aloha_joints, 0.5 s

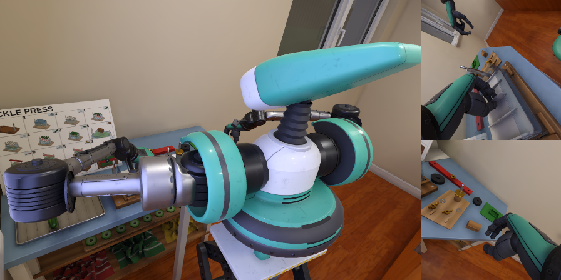R joints 98 61 -101 129 -128 65 -113, 449 -138 153, 0 0 -100, 98 18 0, 18, tips 15 30 125, 24 63 125, 6 63 126, -10 40 66, -21 39 60. L joints 91 84 -108 117 106 -33 -67, 436 254 84, 34 3 -94, -19 98 -4, 0, tips 15 -39 124, 23 -54 126, 6 -54 125, -10 -43 56, -22 -42 51. Torso joints 288. Base. Camera -304 408 718, 74 -43 -52, -42 -90 15
[1.596, 1.459, -1.878, 2.043, 1.856, -0.576, -1.174, 0.00, 0.015, -0.039, 0.124, 0.023, -0.054, 0.126, 0.006, -0.054, 0.125, -0.010, -0.043, 0.056, -0.022, -0.042, 0.051, 1.702, 1.065, -1.756, 2.253, -2.236, 1.139, -1.966, 0.19, 0.015, 0.030, 0.125, 0.024, 0.063, 0.125, 0.006, 0.063, 0.126, -0.010, 0.040, 0.066, -0.021, 0.039, 0.060, 0.288, 0.000, 0.000, 0.000]

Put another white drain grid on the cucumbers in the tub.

[1.588, 1.457, -1.880, 2.039, 1.856, -0.567, -1.179, 0.05, 0.015, -0.036, 0.125, 0.024, -0.056, 0.126, 0.007, -0.057, 0.126, -0.010, -0.043, 0.056, -0.021, -0.042, 0.050, 1.702, 1.065, -1.756, 2.254, -2.236, 1.139, -1.966, 0.19, 0.015, 0.030, 0.125, 0.024, 0.063, 0.125, 0.006, 0.064, 0.125, -0.010, 0.040, 0.066, -0.021, 0.039, 0.060, 0.288, 0.000, 0.000, 0.000]
